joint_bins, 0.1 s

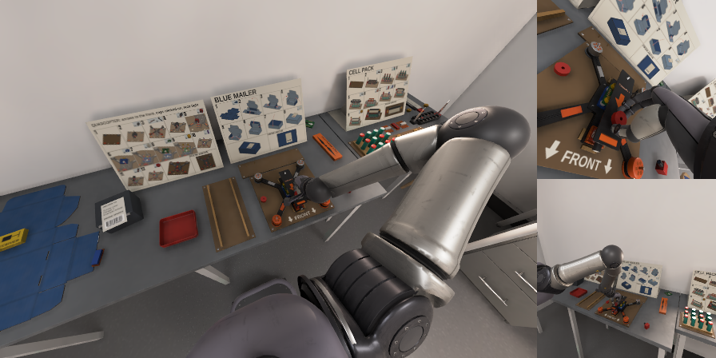R joints 142 56 -3 134 22 45 -61, 396 -264 75, 0 0 -100, 97 -26 0, 18, tips 12 21 104, 20 52 105, 4 51 105, -8 35 47. Torso joints 814. Base. Head -22 55. Camera 116 -31 666, 53 -21 -82, -38 -93 0

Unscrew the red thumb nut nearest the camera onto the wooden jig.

132 131 124 114 104 87 111 9 128 128 128 128 128 128 128 128 128 128 128 128 128 128 128 128 128 128
